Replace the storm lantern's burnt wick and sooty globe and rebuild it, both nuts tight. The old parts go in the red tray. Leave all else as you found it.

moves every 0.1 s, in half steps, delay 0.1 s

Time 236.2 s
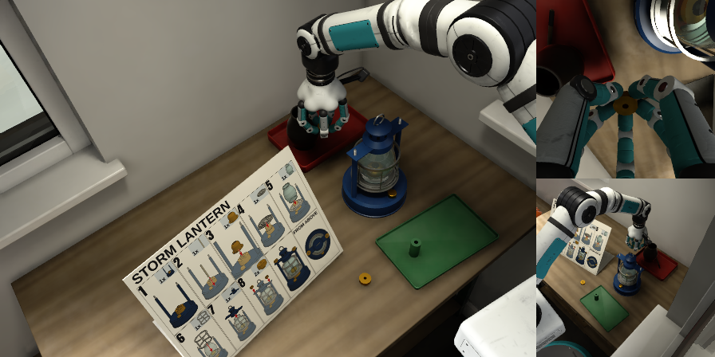C552 R509717456500600501440500420020t500482646i518494646m511514646r489515646l482495646e563609383

R582396524498520501500
R595406512498520499500
R608432493499520498500
R618466476500518500500
R609512460500514500500
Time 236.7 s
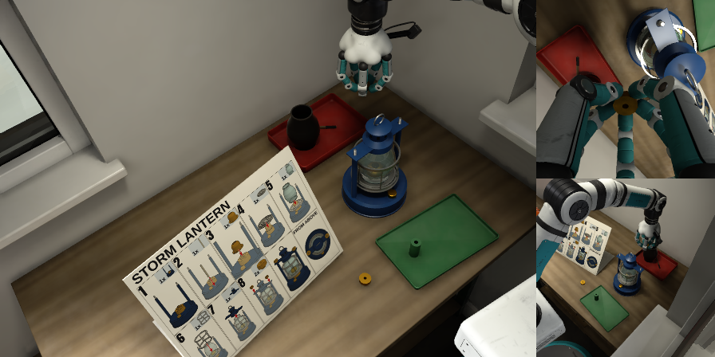C552 R534694459500600500426500433020t500482646i518494646m511514646r489515646l482495646e578593377

R588546453499512498500
R554556463499508498500
R525544480499504498500
R510524491
R505506496500502500500m492491494r508491494l511502495
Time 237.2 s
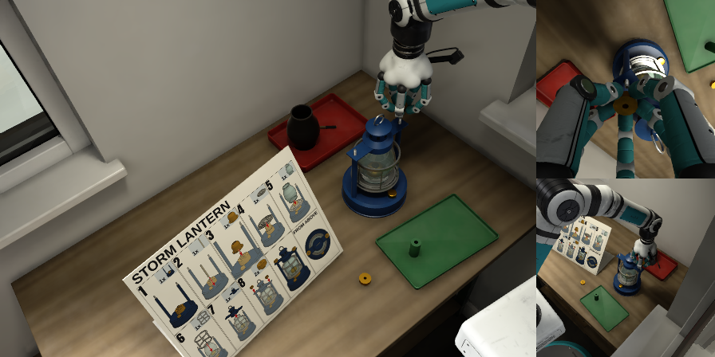C552 R550704450500600500421500439020t500482646i518494646m511514646r489515646l482495646e586586372

hold
R501496498500500500500
R501498498
R501502498
R501508498
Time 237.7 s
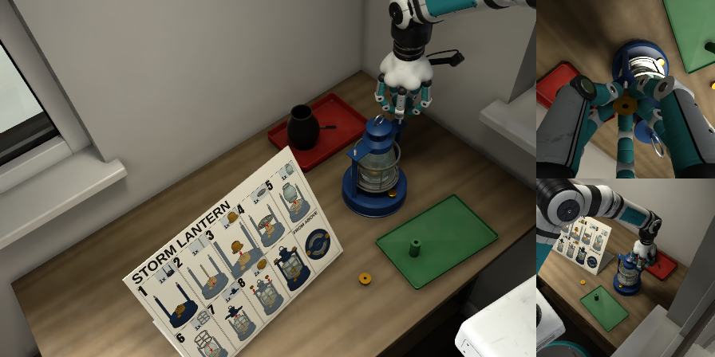C552 R550704450500600500421500439020t500482646i518494646m510515646r489515646l482494646e586586372

R502520499
R502530499
R502530499
R501524498
R501514498
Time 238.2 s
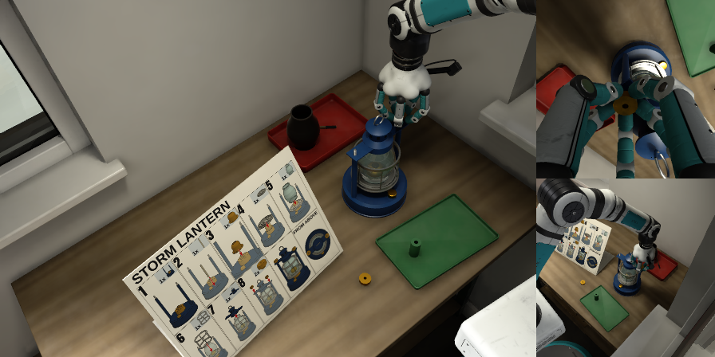C552 R550711450500600500421500439020t500482646i518494646m510515646r489515646l482494646e585588375

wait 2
Rt500504498i494502497m496495497r504495497l506501497
Rt500501500i499500500m500499500r501500500l501500500
Rt500499500i501500500m500501500r500501500l499500500
Rm500501500r500501500
Rt500499499i501500499m500501499r499501499l499500499
Rm501501500
Rt500499500i501500500m501501500r499501500l499499500
Rt500499500i501500500
R504488499
